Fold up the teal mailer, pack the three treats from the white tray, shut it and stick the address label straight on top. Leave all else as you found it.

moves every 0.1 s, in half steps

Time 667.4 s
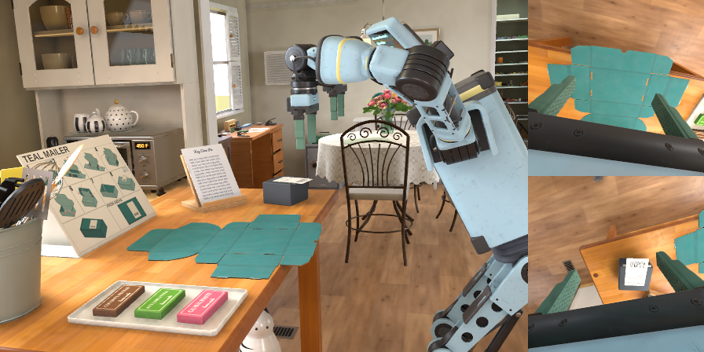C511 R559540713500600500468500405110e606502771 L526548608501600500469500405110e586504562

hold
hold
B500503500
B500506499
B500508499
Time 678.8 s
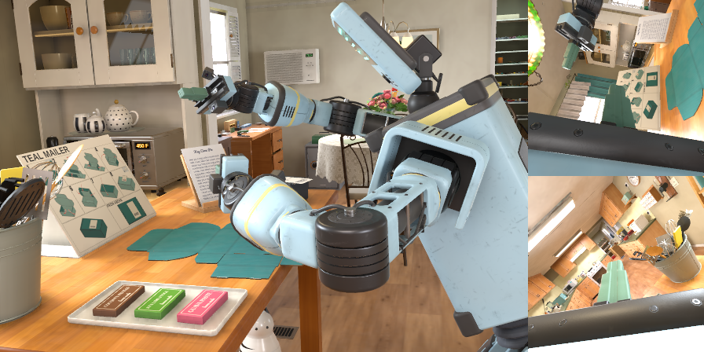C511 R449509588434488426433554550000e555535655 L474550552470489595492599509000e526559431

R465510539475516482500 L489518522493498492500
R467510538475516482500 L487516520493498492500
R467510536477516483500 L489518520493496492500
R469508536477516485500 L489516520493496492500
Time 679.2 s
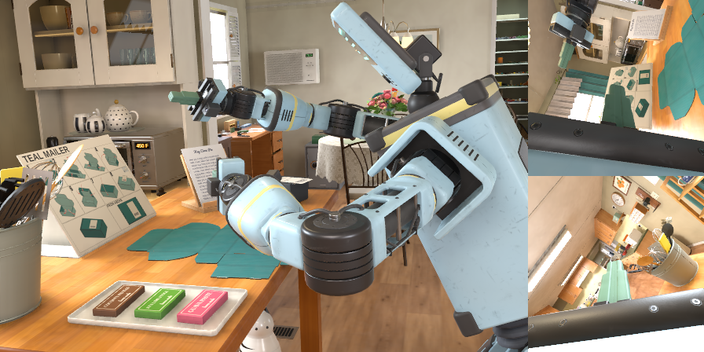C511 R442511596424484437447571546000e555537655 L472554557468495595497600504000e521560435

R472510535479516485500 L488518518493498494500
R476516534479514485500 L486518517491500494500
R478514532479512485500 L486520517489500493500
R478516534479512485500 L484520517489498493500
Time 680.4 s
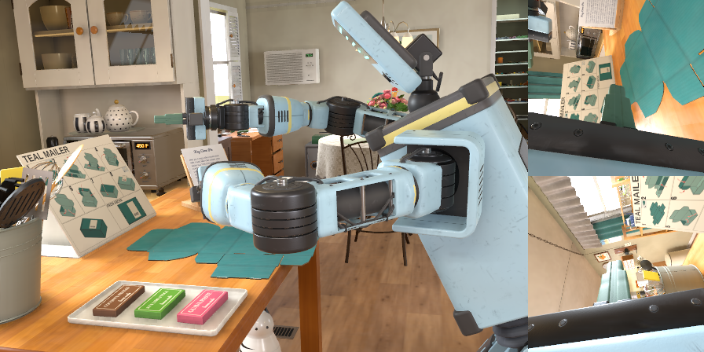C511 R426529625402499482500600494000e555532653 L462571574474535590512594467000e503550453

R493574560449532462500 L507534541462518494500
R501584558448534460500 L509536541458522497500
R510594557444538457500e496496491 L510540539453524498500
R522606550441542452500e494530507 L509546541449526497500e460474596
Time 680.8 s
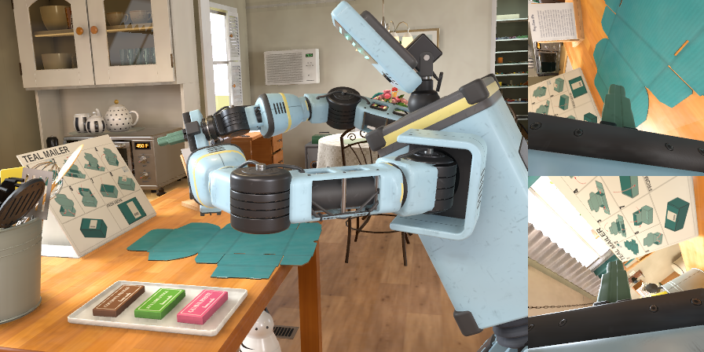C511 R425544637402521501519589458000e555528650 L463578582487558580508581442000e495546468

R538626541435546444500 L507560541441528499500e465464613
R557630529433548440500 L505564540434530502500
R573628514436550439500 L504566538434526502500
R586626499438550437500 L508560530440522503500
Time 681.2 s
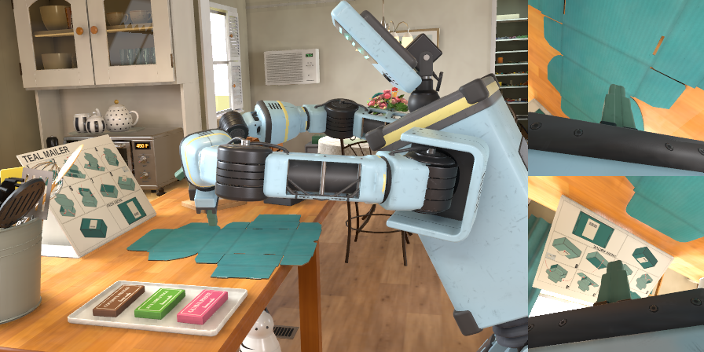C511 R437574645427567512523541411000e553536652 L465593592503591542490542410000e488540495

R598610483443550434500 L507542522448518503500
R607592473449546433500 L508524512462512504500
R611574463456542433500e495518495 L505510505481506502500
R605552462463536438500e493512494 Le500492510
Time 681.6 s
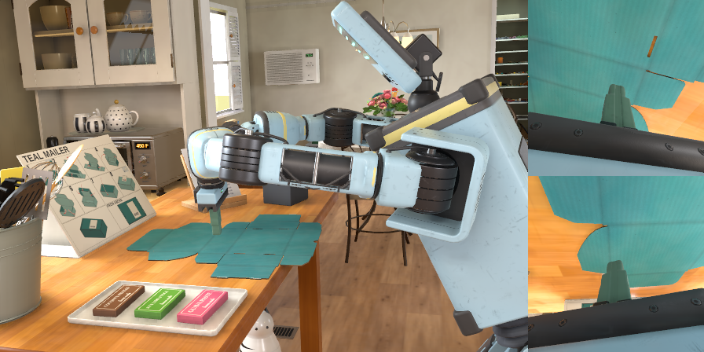C511 R460595640469595498498497400000e553541652 L467599595504599515479516403000e489539514

R590532463471530446500
R565516474480520461500
R531508489490510479500
R507502497
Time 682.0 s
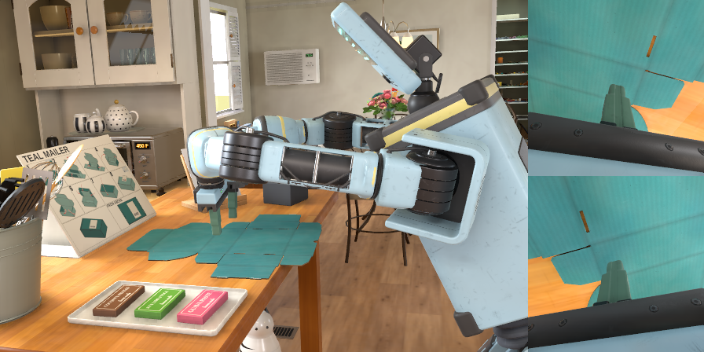C511 R474599634496599485479484403000e552544652 L467600595504599515479516403000e489538514

hold
hold
R500520500 L500520498
R498538498500498500500 L498540498
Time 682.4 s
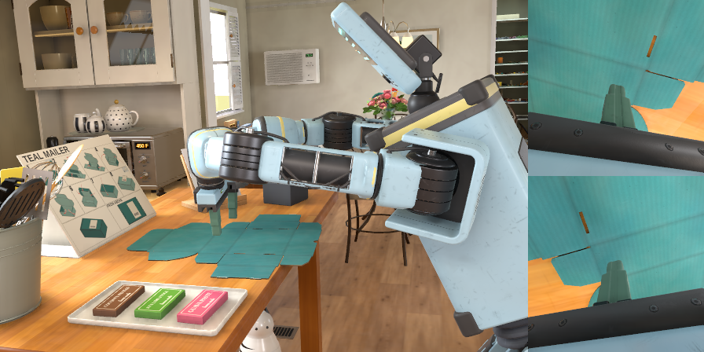C511 R474601633496599485479484404000e552545652 L467601595504599515479516403000e489538514

R498546498 L498546498
R497538497 L498540498
R500530500 L500530498
R500520500 L500522498
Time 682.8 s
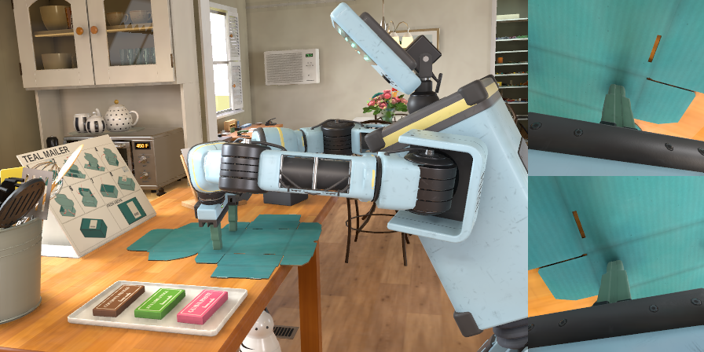C511 R473609633496599485480484403000e551549651 L466609594504599516479516403000e489543514

R500516500 L498514498
L498514498
hold
hold
R499514504500504498500 L491514504498504500500
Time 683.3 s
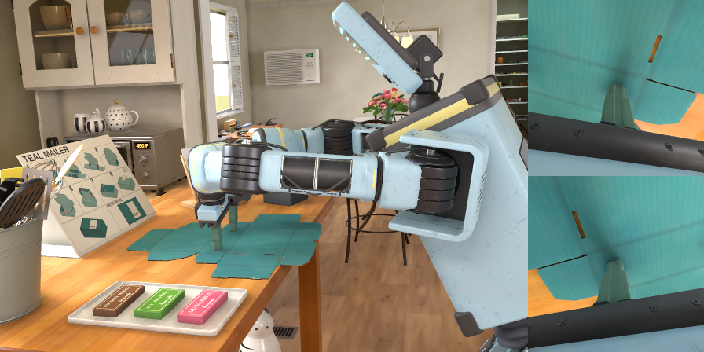C511 R473609633496599485480484403000e551549651 L466609594503599516479516404000e489543514

R499512506500508498500 L483512511498510500500
R497512514500516498500 L474512517500514500500
R496512518498522498500 L470514522500516500500
R496512520498518498500 L470512522500516500500
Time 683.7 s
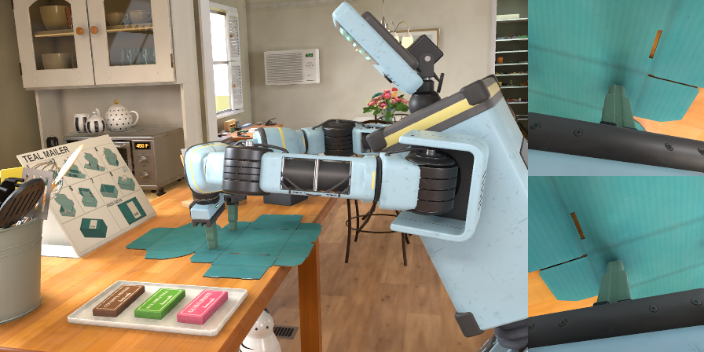C511 R473609634495599485470484406000e552549652 L463609597505599515471516406000e489545519

R497512516500512498500 L475514519500514500500
L483514513
R496504501500500500510 L498502502500498500500
R496502499500500500505 L502502498
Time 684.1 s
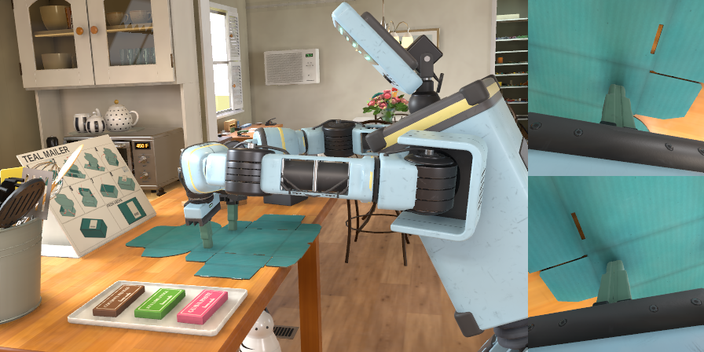C511 R473608635494599485466484407005e552549652 L460609599506599514466516407000e490546522

hold
hold
R500504500
hold
R500498500 L500508500
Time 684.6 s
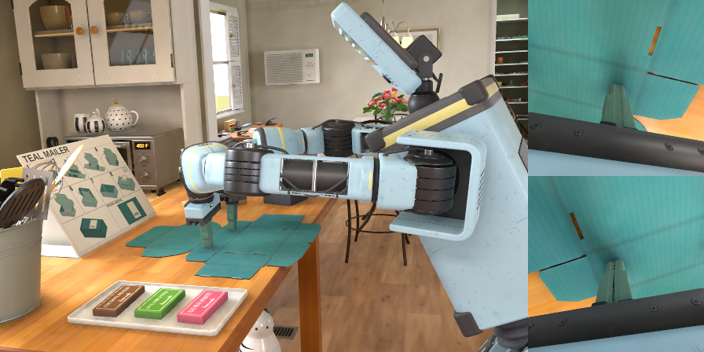C511 R472609636494599485466484407000e552549652 L460609599506599515467516407000e490546522

R500490502 L500512500
R506482520502496498500 L500516500
R514480546507492497500 L500518500
R524490575513494495500 L500520500
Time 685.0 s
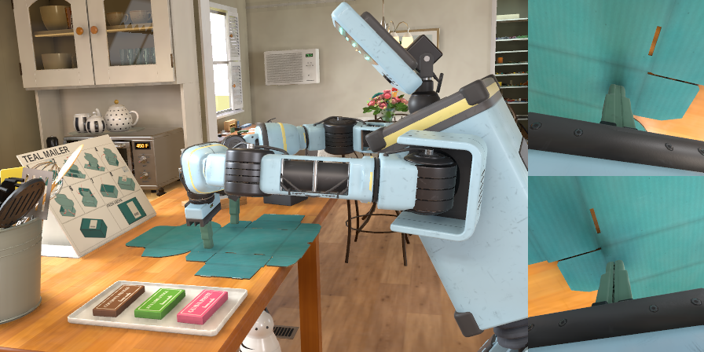C511 R474605640496599487469487406000e553548654 L460609599506599515466516407000e490546522

R528502596518496494500
R527510598518498494500e520492531
R525512590516500493500e517492524
R516522557511500496500
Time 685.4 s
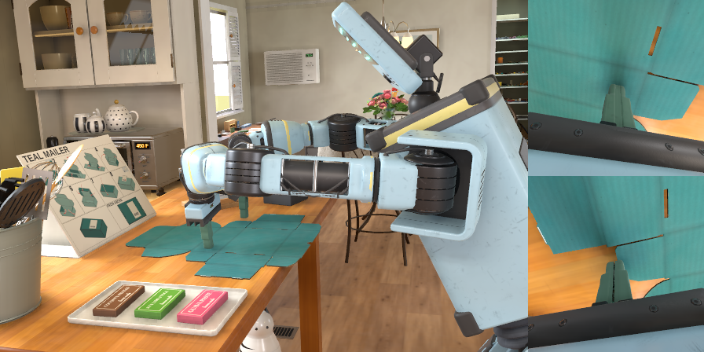C511 R481606660500600500470500405000e557546661 L460609599506599515466516407000e490546522

R505534524507500497500
R495528495
R492512482
R492512482500500500500
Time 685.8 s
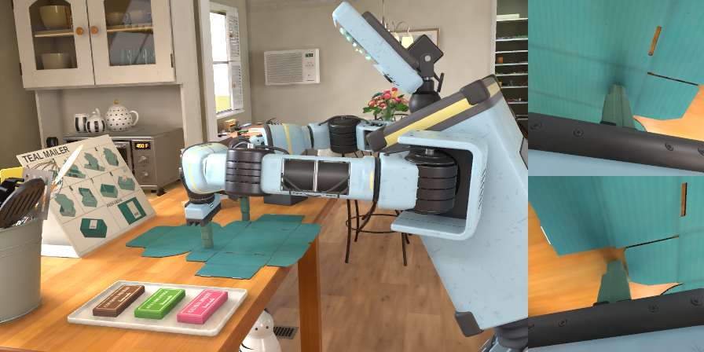C511 R482610663501600504469504405000e557548661 L460609599505599515466516407000e490547522

hold
hold
hold
R493502486
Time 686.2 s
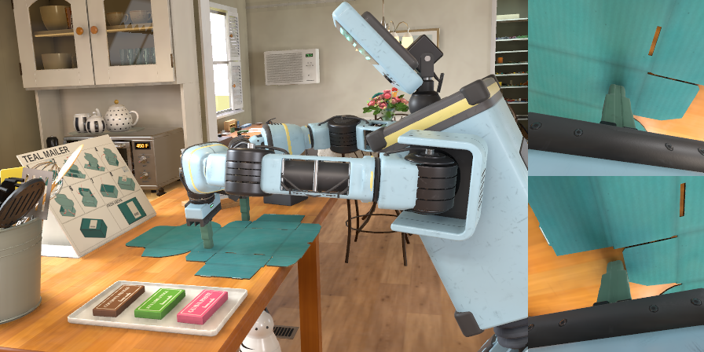C511 R482610662501600504469505405000e557547661 L460610599505599515466516407000e490546522

R491490484
R492478490
R493470486
R493470484
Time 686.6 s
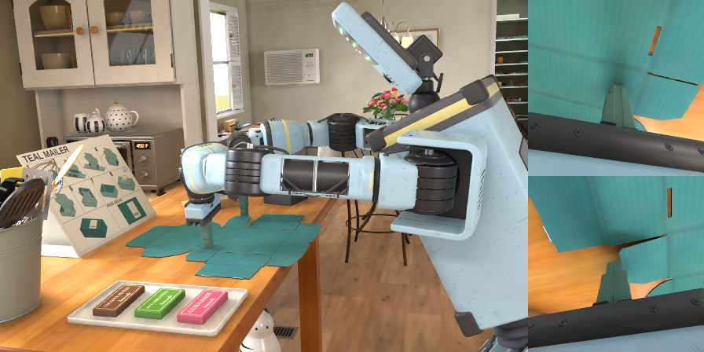C511 R481605661501600504470504405000e556546660 L460610599506599515467516407000e490546521

R493474486
R497490497
R501512513
R502532517494500501500
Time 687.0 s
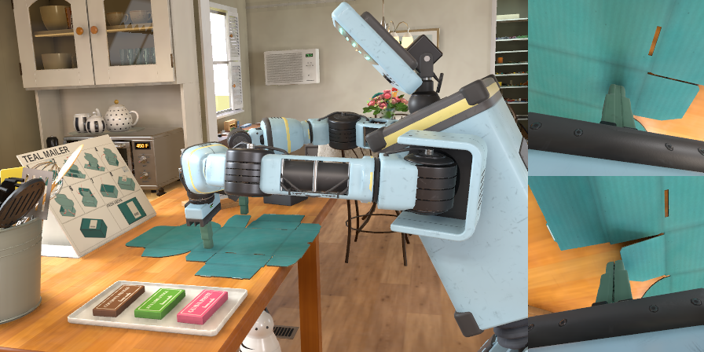C511 R481604661501600503470503405000e557545660 L460609599506599515467516407000e490546522

R500540510491500502500
R497528497489500504500
R493510486487500505500
R491490484480500508500
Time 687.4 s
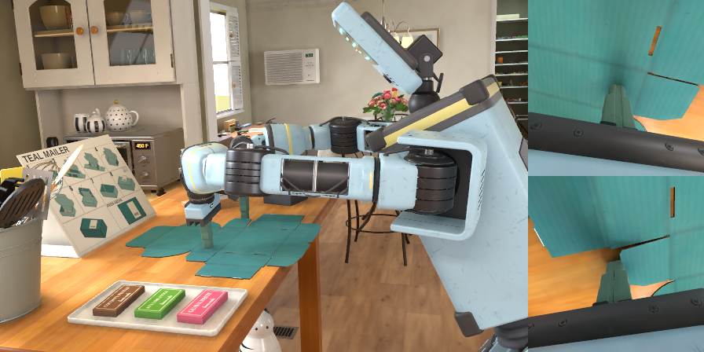C511 R481609661498600494470494405000e558549663 L460610599506599515467516407000e490546522

R490478479472500508500e510496512
R490470473474500506500
R486468462480500506500
R477472436
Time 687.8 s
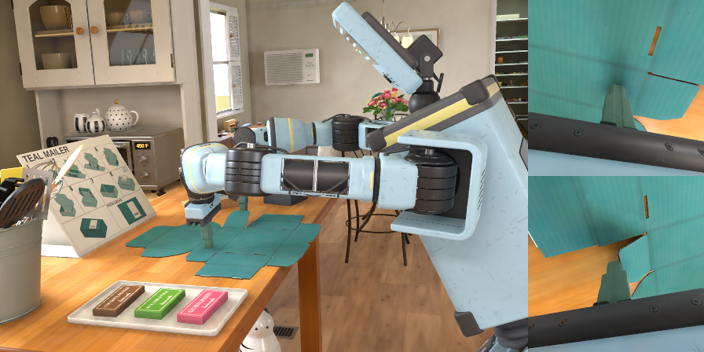C511 R480601657493598479470478407000e560547665 L460610599505599514467515407000e490546522

R471482411500498500500
R468506407509498496500
R472522424511500496500
R481538447507502497500
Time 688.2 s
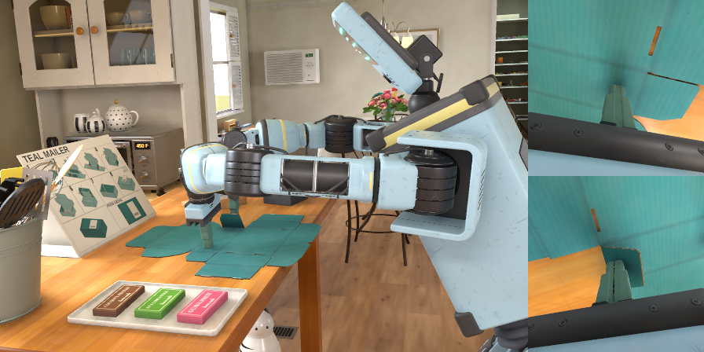C511 R474603639495599484470484406000e553547655 L460609599506599515467516407000e490546522

R489540469
R495532487500500500500e497508493
R497524495
R498518500
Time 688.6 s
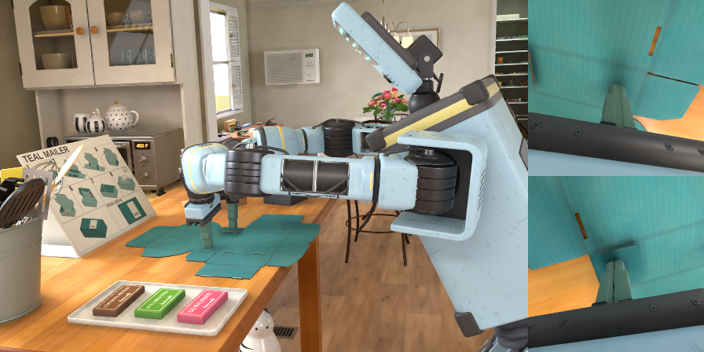C511 R473608636495599485470484406000e552549652 L460609599505599515467516407000e490547522

R498522500 L502516500
L507504497500496498500
R498522500 L510488490498492500500
L499482461494494501500
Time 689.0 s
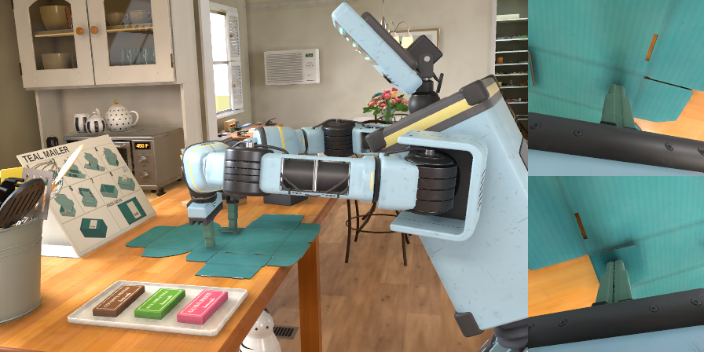C511 R473608636495599485470484406000e552549652 L462608597505599514470515406000e490546520

L479478430489498504500e494470452
L467490409483500504500
L468502407481500504500
L470510413483500504500
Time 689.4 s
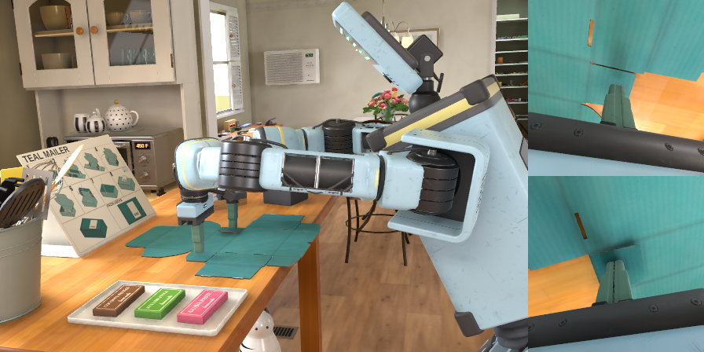C511 R473608636495599485470484406000e552549652 L456606577501600502470502405000e488541509

L474514431487500503500
L484524464491500502500
L495534493
L501524513
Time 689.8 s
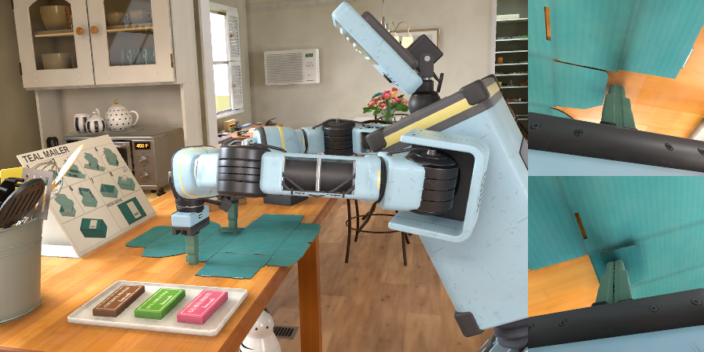C511 R473608636495599485470484406000e552549652 L453610571499600497470497405000e488543504

L504510519
L503510521
L503508515e500498510
L502500511e501490504
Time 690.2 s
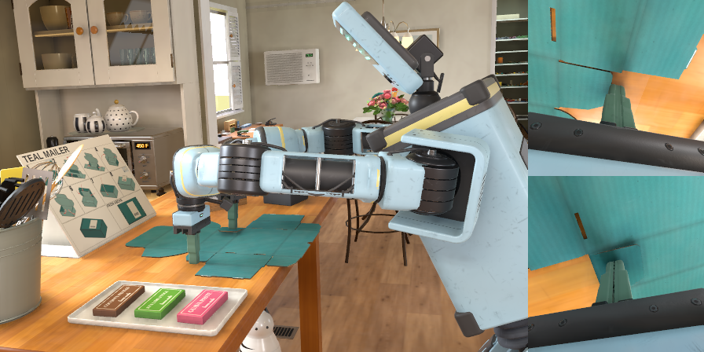C511 R473608636495599485470484406000e552549652 L454610572499600496470496405000e488543506

L502490511
L501478513
L502472517
L504470519
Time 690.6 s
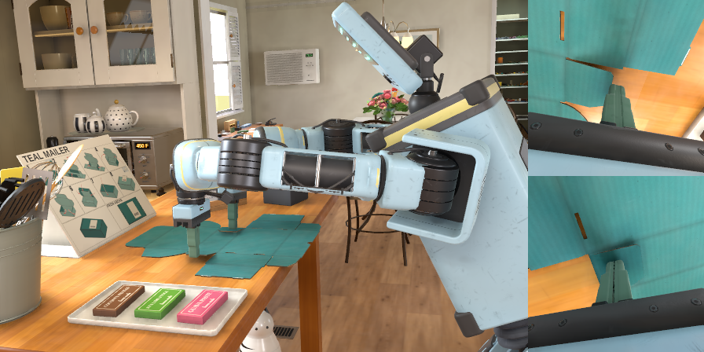C511 R473608636495599485470484406000e552549652 L454606573499600496470496405000e488540507

L504474517
L499492506
L496512491
L493532486504500499500
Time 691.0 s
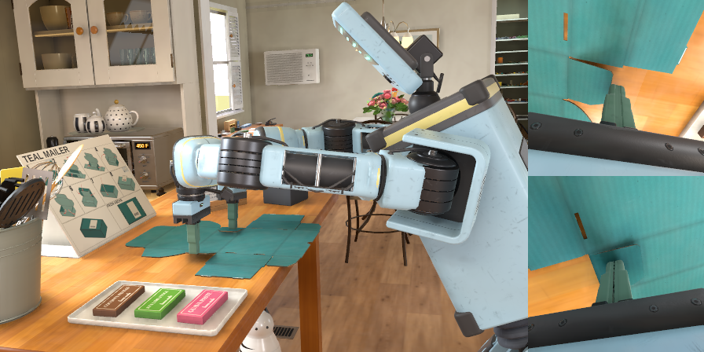C511 R473608636495599485470484406000e552549652 L454605572499600497470497405000e488539506

L494540490509500498500
L497532505511500496500
L502512519513500495500
L504492519520500492500
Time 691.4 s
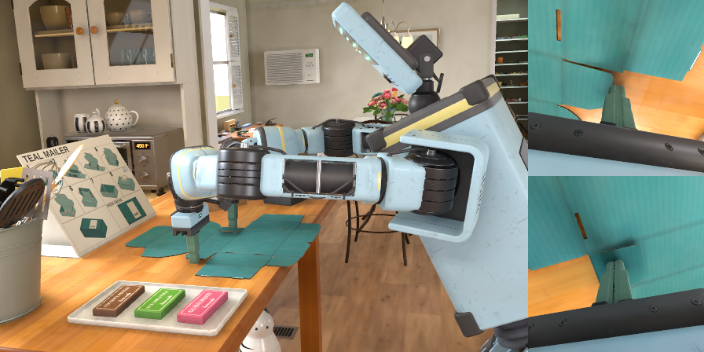C511 R473608636495599485470484406000e552549652 L454610573502600506470506405000e488544503

L505476522529502490500
L508468530526502492500e500496480
L511468541520502494500e500492500
L520470566e501486531
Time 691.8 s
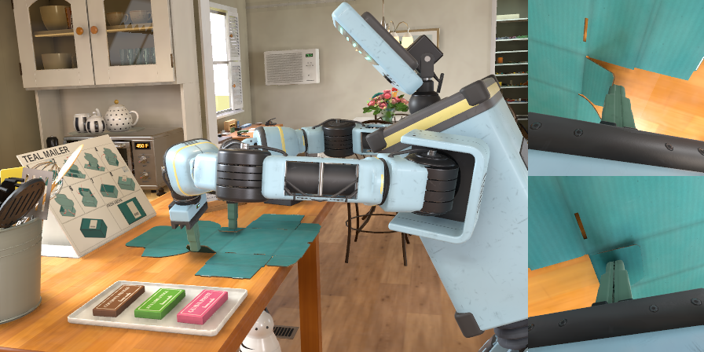C511 R473608636495599485470485406000e552549652 L455602577506598521471522407000e488543498

L527484588500502500500
L527508592489502502500
L521524579489500502500
L514536554493500503500
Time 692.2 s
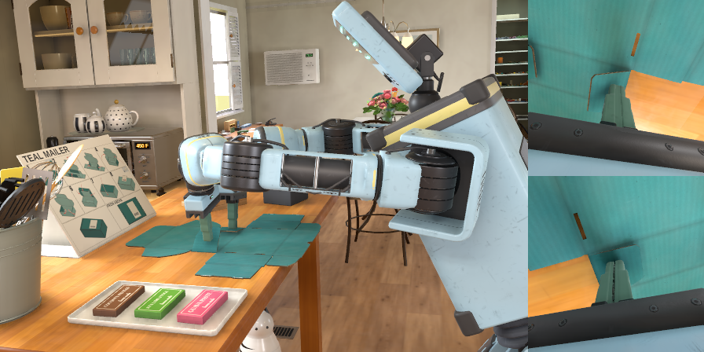C511 R473608636495599485470484406001e552549652 L461604595505599516470516406000e489542515

L507538532
L501532515
L498524508
L497520503
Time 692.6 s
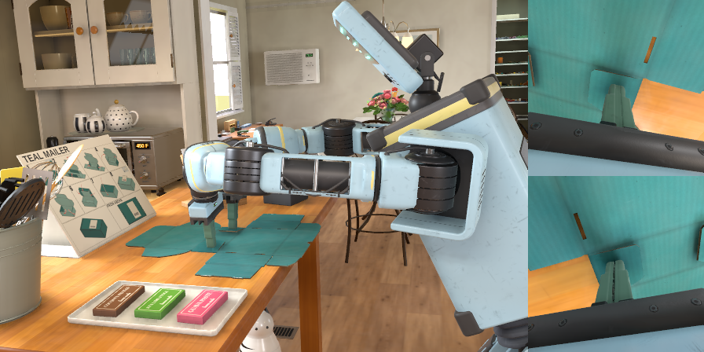C511 R473608636495599485470484406001e552549652 L462609598505599515470516406000e490545519

L498522502
L498524502
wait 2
R497504495500498498500 L497502503498500500500
R497482495 L497476503496500499500e503480507
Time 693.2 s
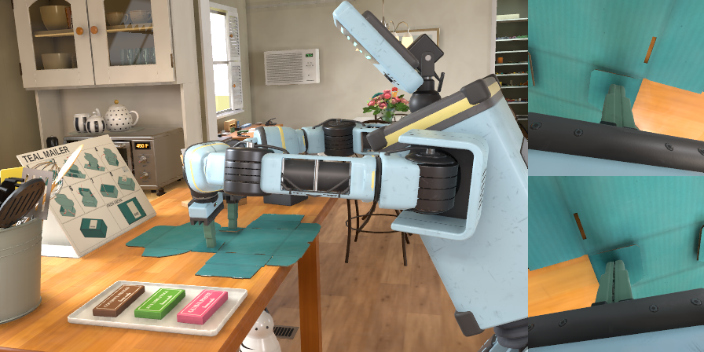C511 R473608636495599486470485406001e552549652 L462609598505599515470515406000e490546519

R497446493502500498500 L499436506e506456510
R505416495504500499500 L508406500496500501500e509446506
R524416495504500499500 L533418483495500503500
R547446500505500497500 L556456461493500503500
